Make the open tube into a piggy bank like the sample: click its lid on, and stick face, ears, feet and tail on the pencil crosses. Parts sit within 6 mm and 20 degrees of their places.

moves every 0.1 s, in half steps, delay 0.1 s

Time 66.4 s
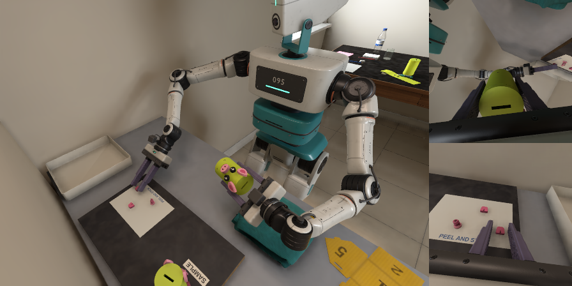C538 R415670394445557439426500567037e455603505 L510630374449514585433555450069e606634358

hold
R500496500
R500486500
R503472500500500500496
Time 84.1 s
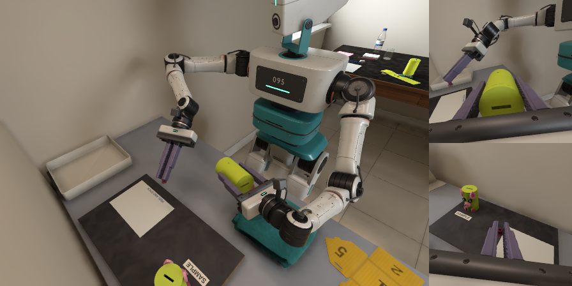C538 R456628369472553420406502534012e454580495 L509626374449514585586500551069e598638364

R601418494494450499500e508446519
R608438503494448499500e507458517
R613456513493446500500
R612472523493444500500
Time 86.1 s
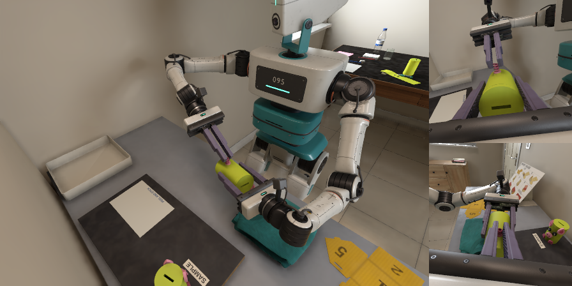C538 R508614373549544425415506448012e454582496 L509626374449515585586500552069e598638363

hold
hold
R502504499501500502508
hold
R501506502
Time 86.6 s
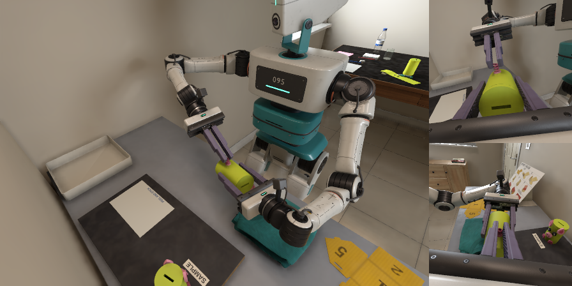C538 R508614373549544425415506448012e453583496 L509627374449515585586500552069e598638363

R501506502
hold
hold
R497494502
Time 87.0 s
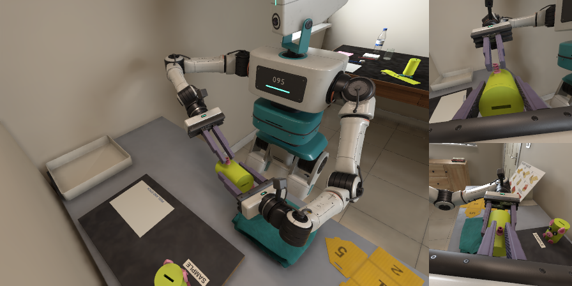C538 R508615373549544425415506448020e454583496 L509626374449514585586500551069e598638363

R493482507
R486466518500502500500
R475452528500504500500
R455454537503512500530
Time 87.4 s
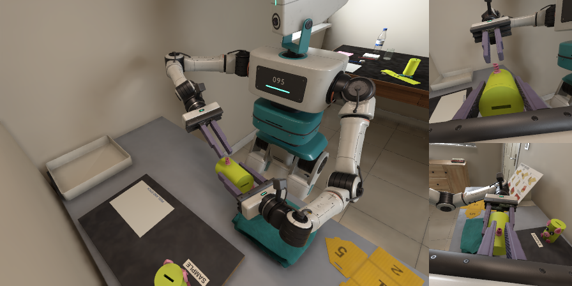C538 R506610376548544424414506449020e453581499 L509626374449514585586500551069e598638364

R431468547505524504500
R410484557506536505500e514462588 L499502498499500498500
R397496562509546506500 L495504496496498491500
R391502564511548505500 L491508491493496480500
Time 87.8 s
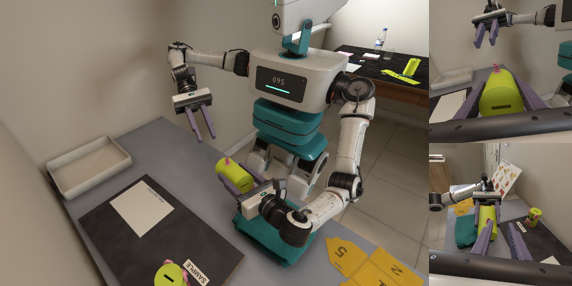C538 R490604388530549418405505469045e455575514 L509627374449515585586499552069e598638363

R390504567511548505500 L487512485491494470500
R398504561509544506500 L482520476486492461500
R414502552509538506500 L481524470482488451500
R436504538508530504500 L479528461479482444500
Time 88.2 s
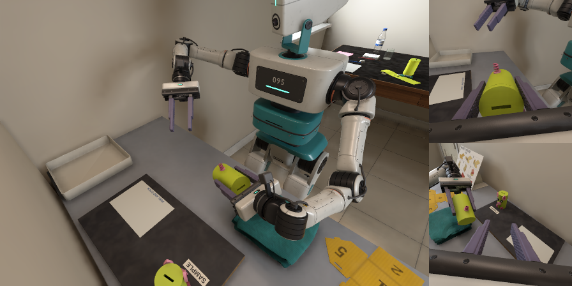C538 R467604402498555416400502503050e460574532 L506630370452536580581482557069e596632359

R459502525504520502500 L482532454478478442500
R478500514501510502500 L484534447476474443500
R492500506 L486534443473470445500
R498500501 L491532440470466448500
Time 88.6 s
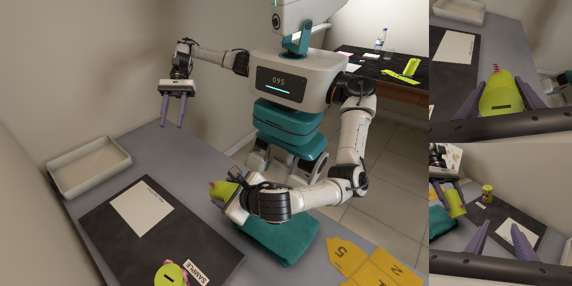C538 R459605407487557419401501516050e462576536 L502637359462568563556463574069e589619353

L492532437469464451500
L492530434469462453500
L494530430467460457500
L496528429465458461500
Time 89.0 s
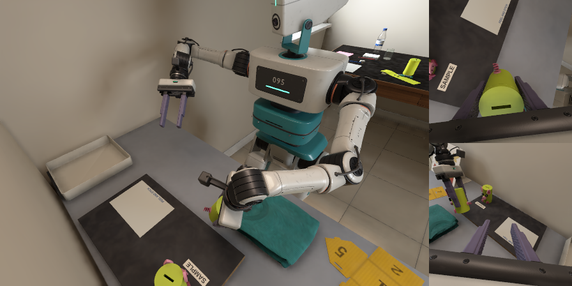C538 R459605407487557419401500516050e462576536 L500644345478591535519468593069e581606352

L497524431464460467500
L498524440467464472500
L499530451472470478500
L500540466481480487500
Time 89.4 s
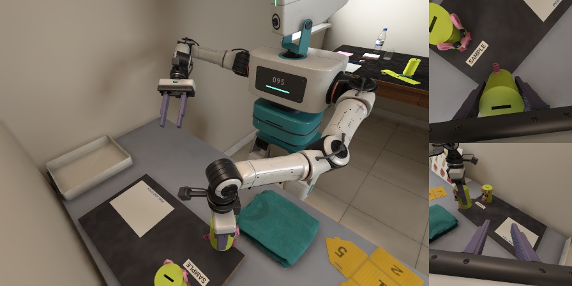C538 R459605407487557419401500516050e462576536 L499650331496600507485492599069e571597356

L500552483491492494500
L499552496497498500500
L500540500
L500526500
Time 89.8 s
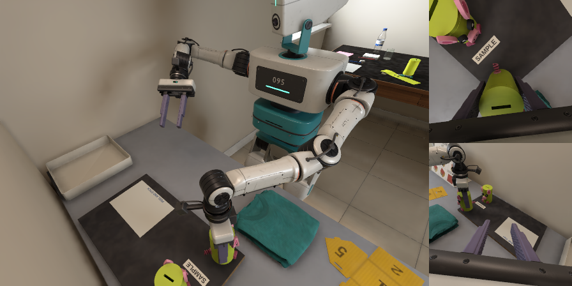C538 R459605407487557419401500516050e462576536 L499660328500600500479500598069e567599359

L500520500
L498514501500500500523
hold
hold
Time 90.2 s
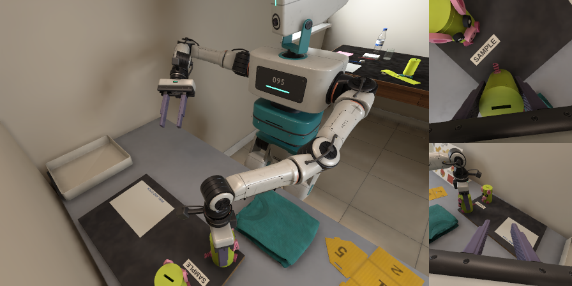C538 R459605407487557419401500516050e462576536 L499664327499600500479500598069e567601360

hold
hold
hold
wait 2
L500484500
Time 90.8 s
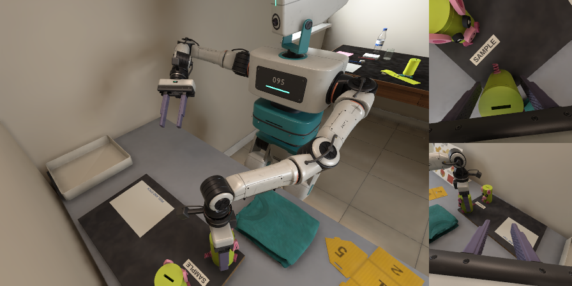C538 R459605407487557419401500516050e462576536 L499664328499600500479500598092e567601360

L500466500
L500440500
L502420499e499468498
L503404500496500505500
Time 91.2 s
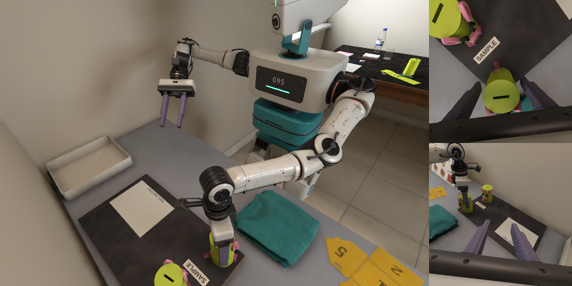C538 R459605407487557419401500516050e462576536 L499654327499600500479500598092e567598359

L507402503494500512500
L523422498498500521500
L541444492502500530500
L555460487508502536500e620536448
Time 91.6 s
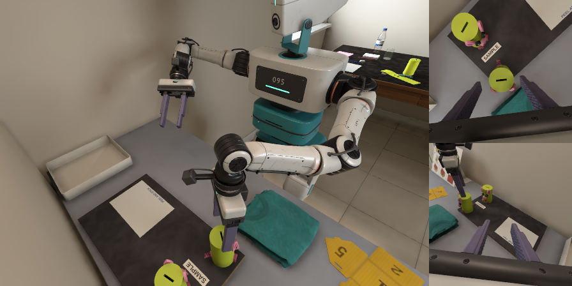C538 R459605407487557419401501516050e462576536 L503635327486599497479500598092e575595353

L559466487512502541500e626538459
L553474489513502535500e607532475
L539484492509502523500e573524489
L519492496505500514500
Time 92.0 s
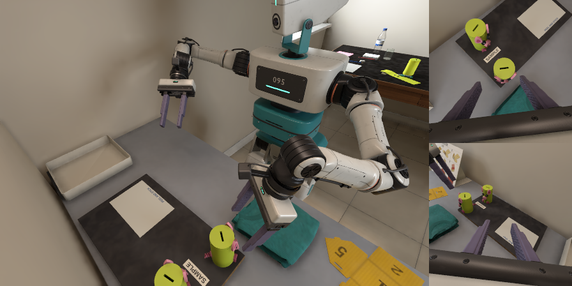C538 R459605407487557419401500516050e462576536 L515628324461592504482488597092e601603343

L507496500
hold
hold
hold
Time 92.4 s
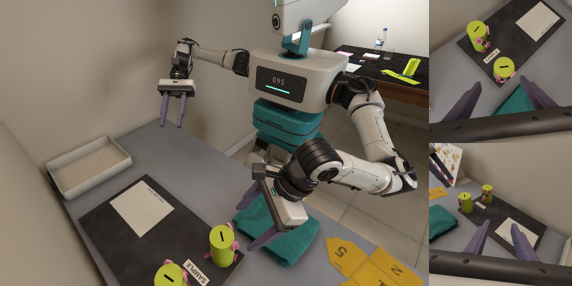C538 R459605407487557419401501516050e462576536 L516627324457590506482485597092e606605343

hold
hold
hold
hold
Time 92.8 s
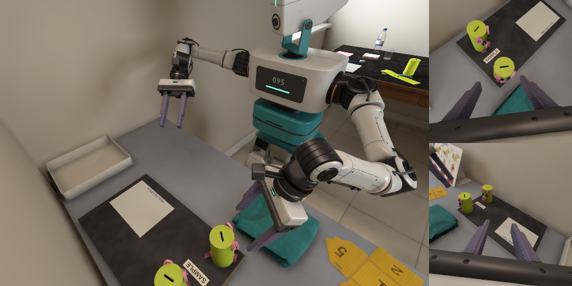C538 R459605407487557419401500516050e462576536 L516627324457590506482485597092e606605343

hold
hold
hold
hold
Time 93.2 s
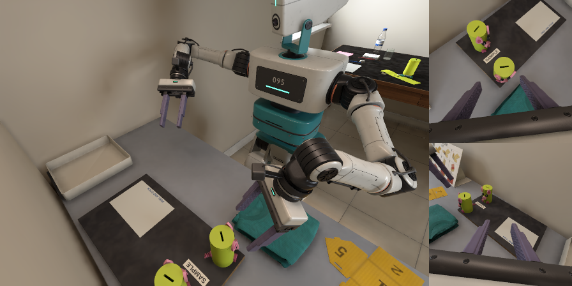C538 R459605407487557419401500516050e462576536 L516627324457590506482485597092e606605343

done
